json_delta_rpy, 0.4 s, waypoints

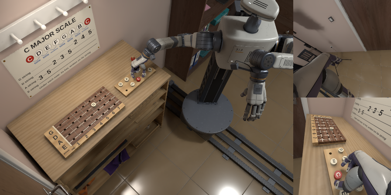R 142 -600 63, 39 6 -92, 17 -99 1, 29, tips 15 16 125, 15 77 125, 6 43 74, -10 40 66, -21 39 59. L 534 -103 431, 0 0 -100, -100 0 0, 96, tips 15 12 123, 21 -106 124, 4 -106 125, -13 -107 122, -28 -104 102. Base. Camera 1081 -513 1400, -51 -2 -86, -5 100 1

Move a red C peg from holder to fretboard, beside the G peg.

{"right": {"position": {"x": 3.7, "y": 0.3, "z": -21.2}, "rotation": {"roll": 0.6, "pitch": 0.1, "yaw": -0.3}, "grip": 0.17, "thumb": {"thumb_x": 0.1, "thumb_y": 8.8, "thumb_z": 0.0}, "index": {"index_x": 0.1, "index_y": -9.0, "index_z": 0.0}, "middle": {"middle_x": 0.0, "middle_y": -0.1, "middle_z": -0.6}, "ring": {"ring_x": -0.1, "ring_y": 0.0, "ring_z": -0.2}, "little": {"little_x": -0.5, "little_y": -0.1, "little_z": -0.4}}, "left": {"position": {"x": 0.3, "y": -0.7, "z": 0.0}}, "base": {"forward": -0.1, "left": -0.2, "turn_left": 0.0}}
